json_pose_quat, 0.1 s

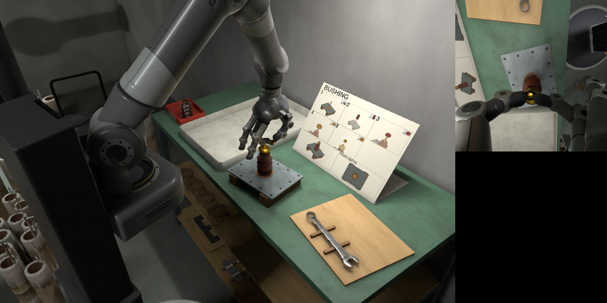R 566 -24 213, 0 0 -100, -94 34 -1, 11, tips 0 -20 158, 30 98 175, 0 14 160, -30 95 176. Base. Camera -218 -651 885, 56 60 -58, 70 -71 -6
{"arm": {"position": [0.566, -0.024, 0.213], "rotation": [0.001, -0.574, 0.819, -0.002], "gripper": 0.011, "thumb": [0.000, -0.020, 0.158], "index": [0.030, 0.098, 0.175], "middle": [0.000, 0.014, 0.160], "ring": [-0.030, 0.095, 0.176]}, "base": [0.000, 0.000, 0.000]}

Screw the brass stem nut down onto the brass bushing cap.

{"arm": {"position": [0.570, 0.005, 0.208], "rotation": [0.001, -0.563, 0.826, -0.002], "gripper": 0.000, "thumb": [0.000, -0.014, 0.155], "index": [0.030, 0.095, 0.176], "middle": [0.000, 0.007, 0.157], "ring": [-0.030, 0.094, 0.176]}}
